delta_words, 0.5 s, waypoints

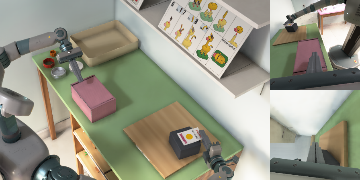R 377 1404 1133, -23 9 97, 2 100 -9, 1. L -234 1344 1422, 43 58 -69, -85 0 -53, 0. Base. Camera 1497, 3 70 71, 100 -4 0

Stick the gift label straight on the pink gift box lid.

R left 9 up 57 away 5 tipnear 1 close 1 L right 0 tipaway 0 B500500500
